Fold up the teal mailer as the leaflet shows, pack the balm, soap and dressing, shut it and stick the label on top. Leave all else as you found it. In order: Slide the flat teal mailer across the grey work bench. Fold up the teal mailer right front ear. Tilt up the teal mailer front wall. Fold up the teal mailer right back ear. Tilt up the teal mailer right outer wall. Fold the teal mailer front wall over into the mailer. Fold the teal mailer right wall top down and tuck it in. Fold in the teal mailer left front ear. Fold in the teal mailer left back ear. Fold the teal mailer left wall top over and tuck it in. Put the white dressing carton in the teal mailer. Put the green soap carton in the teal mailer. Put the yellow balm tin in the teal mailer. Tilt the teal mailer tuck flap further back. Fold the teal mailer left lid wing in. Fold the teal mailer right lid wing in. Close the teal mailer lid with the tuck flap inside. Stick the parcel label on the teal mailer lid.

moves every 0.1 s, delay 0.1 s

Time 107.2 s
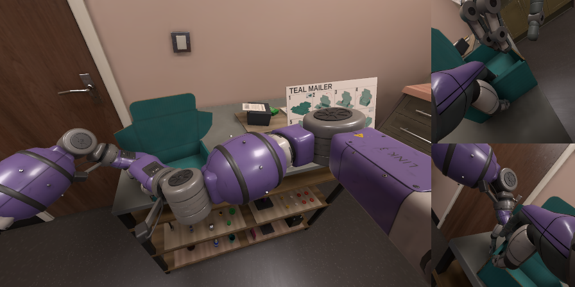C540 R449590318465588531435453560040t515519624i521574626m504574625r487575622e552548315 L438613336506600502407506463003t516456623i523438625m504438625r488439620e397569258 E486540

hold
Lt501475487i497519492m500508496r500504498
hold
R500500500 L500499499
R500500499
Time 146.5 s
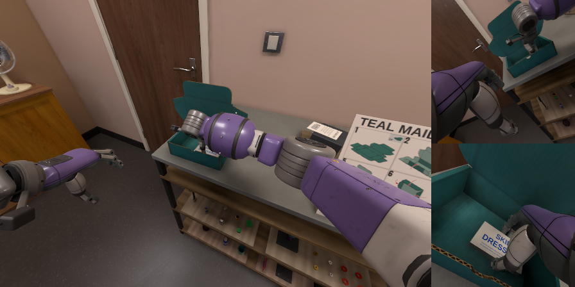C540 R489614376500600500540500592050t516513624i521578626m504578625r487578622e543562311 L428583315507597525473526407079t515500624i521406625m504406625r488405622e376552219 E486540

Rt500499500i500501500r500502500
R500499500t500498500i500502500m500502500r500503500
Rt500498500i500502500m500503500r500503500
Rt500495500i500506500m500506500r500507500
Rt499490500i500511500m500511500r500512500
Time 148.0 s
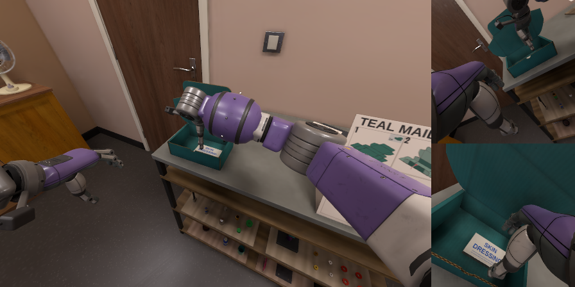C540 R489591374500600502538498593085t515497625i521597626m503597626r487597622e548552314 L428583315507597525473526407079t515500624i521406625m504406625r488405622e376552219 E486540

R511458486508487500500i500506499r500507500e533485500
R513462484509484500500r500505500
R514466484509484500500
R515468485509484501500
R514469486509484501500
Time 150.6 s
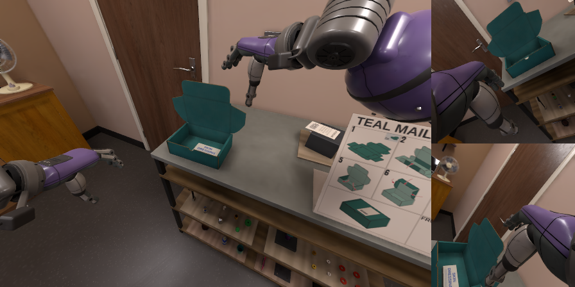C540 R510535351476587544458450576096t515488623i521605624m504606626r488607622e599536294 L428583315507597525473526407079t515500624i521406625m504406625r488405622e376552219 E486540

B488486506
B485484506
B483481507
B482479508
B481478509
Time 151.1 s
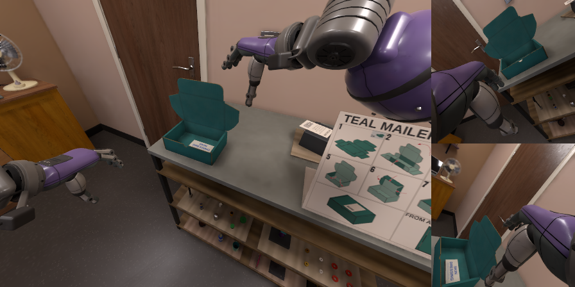C539 R510535351476587544458450576096t515488623i521605624m504606626r488607622e599536294 L428583315507597525473526407079t515500624i521406625m504406625r488405622e376552219 E486540

B480476509
B478474510
B476472511
B475471511
B473469512
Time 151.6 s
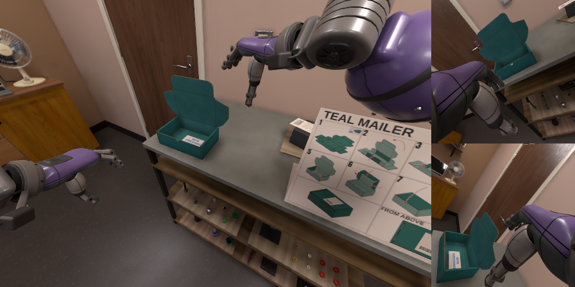C540 R510535351476587544458450576096t515488623i521605624m504606626r488607622e599536294 L428583315507597525473526407079t515500624i521406625m504406625r488405622e376552219 E486540

B472467513
B471466513
B470465513
B469464513
B468462514
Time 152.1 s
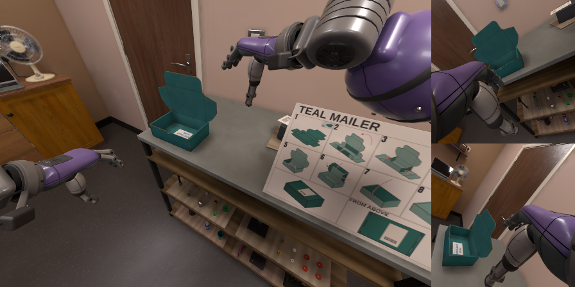C540 R510535351476587544458450576096t515488623i521605624m504606626r488607622e598536295 L428583315507597525473526407079t515500624i521406625m504406625r488405622e373552221 E486540

B467461515
B467460515
B465459516
B465460516
B465459516
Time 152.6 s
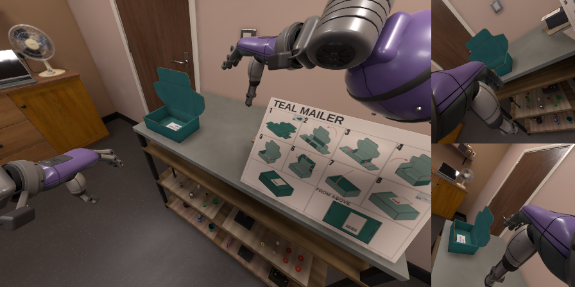C540 R510535351476587543458450576096t515488623i521605624m504606626r488607622e599536294 L428583315507597525473526407079t515500624i521406625m504406625r488405622e376552219 E486540

B465459515
B465458516
B464458516
B464458516
B464457516
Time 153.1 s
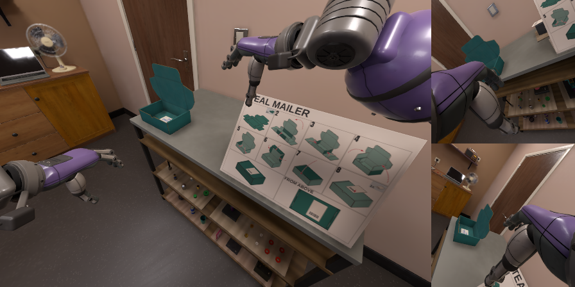C540 R510535351476587544458450576096t515488623i521605624m504606626r488607622e597536295 L428583315507597525473526407079t515500624i521406625m504406625r488405622e373552221 E486540

B465458516
B465459516
B465459516
B466460515
B466460515
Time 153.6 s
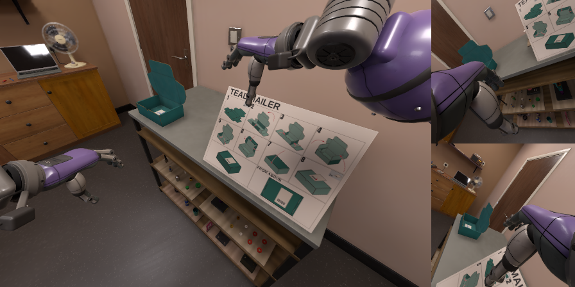C539 R510535351476587544458450576096t515488623i521605624m504606626r488607622e599536294 L428583315507597525473526407079t515500624i521406625m504406625r488405622e376552219 E486540

B467461515
B468462515
B469463514
B470465513
B471466513
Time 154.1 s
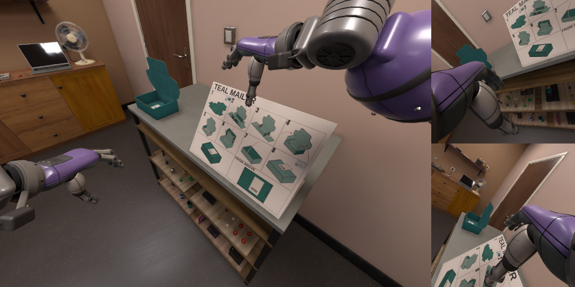C540 R510535351476587544458450576096t515488623i521605624m504606626r488607622e599536294 L428583315507597525473526407079t515500624i521406625m504406625r488405622e375552219 E486540

B472468512
B473469512
B474470511
B476472511
B477473510
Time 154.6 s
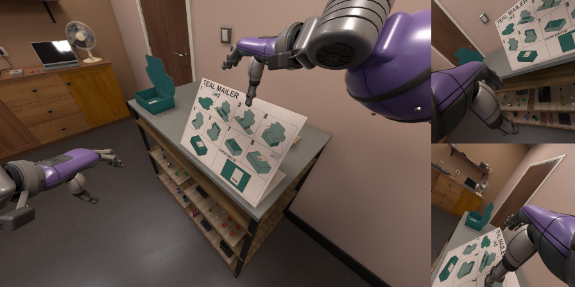C540 R510535351476587544458450576096t515488623i521605624m504606626r488607622e599536294 L428583315507597525473526407079t515500624i521406625m504406625r488405622e376552219 E486540

B479476509
B480477509
B482479508
B484481507
B486484506
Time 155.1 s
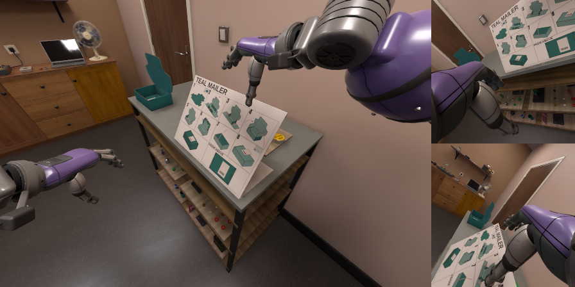C539 R510535351476587544458450576096t515488623i521605624m504606626r488607622e599536295 L428583315507597525473526407079t515500624i521406625m504406625r488405622e375552219 E486540

B488486506
B489488505
B491489504
B493492503
B495494502
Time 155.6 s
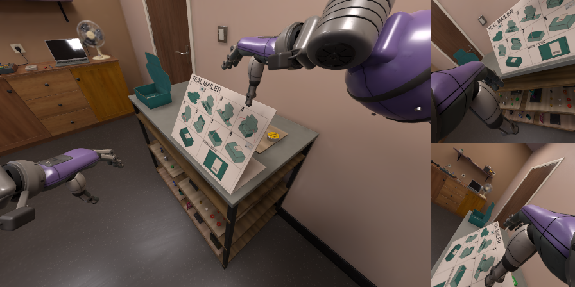C539 R510535351476587544458450576096t515488623i521605624m504606626r488607622e599536295 L428583315507597525473526407079t515500624i521406625m504406625r488405622e375552219 E486540

B497496502
hold
B500498502
B500495504
B501490507
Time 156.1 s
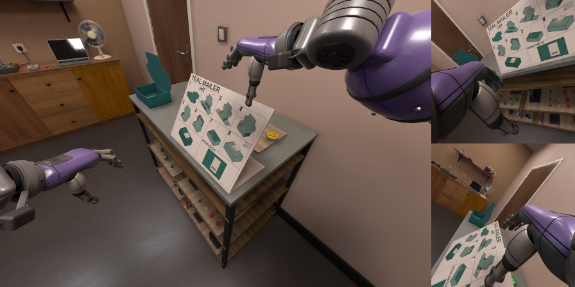C540 R510535351476587544458450576096t515488623i521605624m504606626r488607622e600536294 L428583315507597525473526407079t515500624i521406625m504406625r488405622e376552219 E486540

B501485511
B502481514
B502477517
B502474519
B503471522
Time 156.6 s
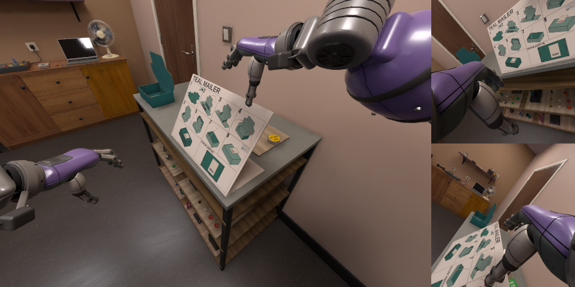C540 R510535351476587544458450576096t515488623i521605624m504606626r488607622e600536294 L428583315507597525473526407079t515500624i521406625m504406625r488405622e376552219 E486540

B503469523
B504467525
B504464527
B504463529
B504461530
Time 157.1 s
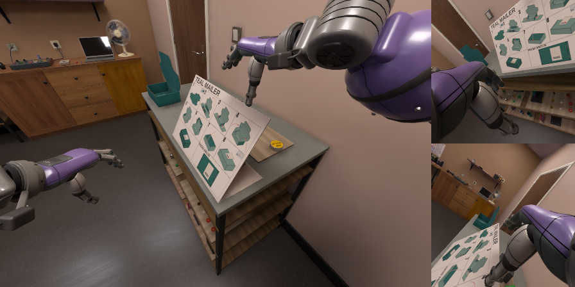C540 R510535351476587544458450576096t515488623i521605624m504606626r488607622e599536294 L428583315507597525473526407079t515500624i521406625m504406625r488405622e376552219 E486540

B504461530
B504461529
B504462529
B504463528
B504464527
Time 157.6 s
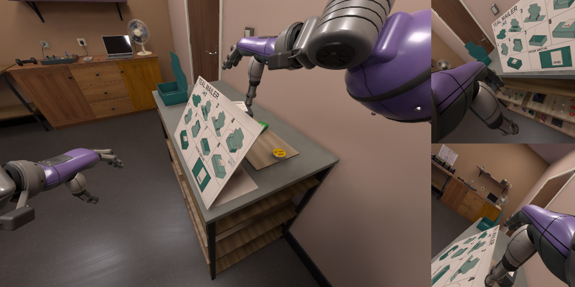C540 R510535351476587544458450576096t515488623i521605624m504606626r488607622e599536294 L428583315507597525473526407079t515500624i521406625m504406625r488405622e375552219 E486540

B504465526
B504467525
B503470523
B503473520
B502476518
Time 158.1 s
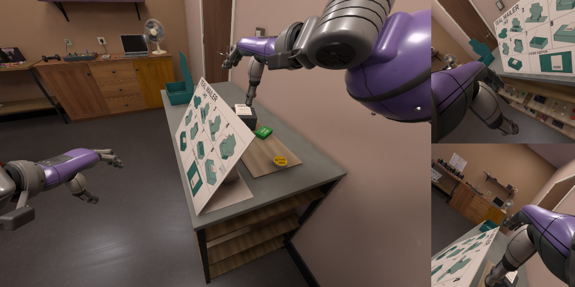C540 R510535351476587544458450576096t515488623i521605624m504606626r488607622e599536294 L428583315507597525473526407079t515500624i521406625m504406625r488405622e375552219 E486540

B502480515
B502484512
B501489509
B501492506
hold
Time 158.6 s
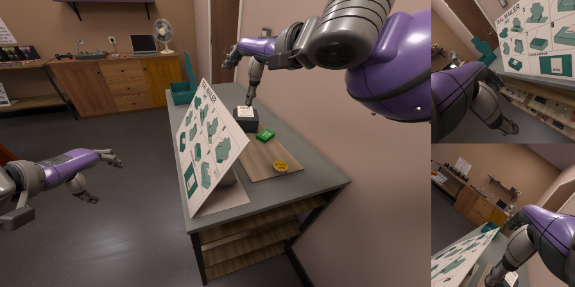C540 R510535351476587543458450576096t515488623i521605624m504606626r488607622e599536294 L428583315507597525473526407079t515500624i521406625m504406625r488405622e375552219 E486540

hold
hold
hold
hold
hold
